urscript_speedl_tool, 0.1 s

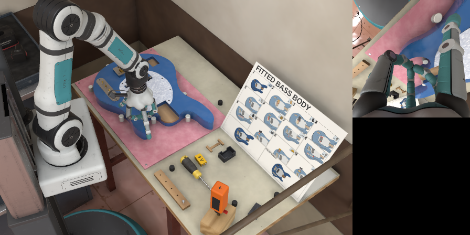R -153 1266 1150, 1 100 -1, 82 0 58, 3, tips 0 -9 132, 100 -33 140, 7 9 133, -6 6 132, -97 -32 141. Base. Camera 1354, -1 74 67, 100 2 0

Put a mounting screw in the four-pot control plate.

speedl(in_tool([0.243, -0.022, -0.038, 0.00, 0.00, 0.00]), a=5)
rq_move(255)
set_thumb([0.000, 0.000, 0.000])
set_index([0.000, 0.000, 0.000])
set_middle([0.000, 0.000, 0.000])
set_ring([0.000, 0.000, 0.000])
set_little([0.000, 0.000, 0.000])
set_base([0.000, 0.000, 0.00])
